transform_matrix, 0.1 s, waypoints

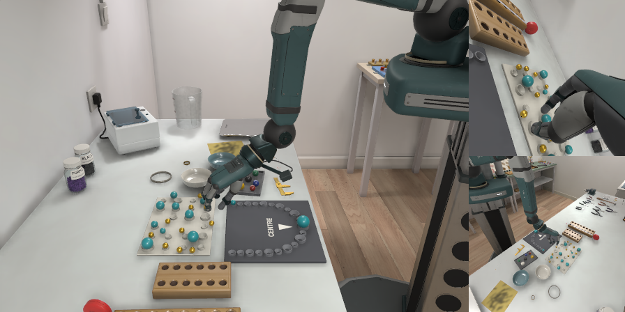R 497 336 54, 34 1 -94, 59 78 22, 9, tips 15 30 125, 15 64 126, 6 43 74. Camera 172 1036 570, 33 -83 -44, -93 -36 -1
matrix: -0.732 0.590 0.340 0.497 0.631 0.775 0.012 0.336 -0.257 0.223 -0.940 0.054; gripper: 0.009; thumb: 0.015 0.030 0.125; index: 0.015 0.064 0.126; middle: 0.006 0.043 0.074

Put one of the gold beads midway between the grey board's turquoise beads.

matrix: -0.738 0.573 0.358 0.497 0.620 0.785 0.022 0.342 -0.268 0.238 -0.934 0.052; index: 0.016 0.064 0.125
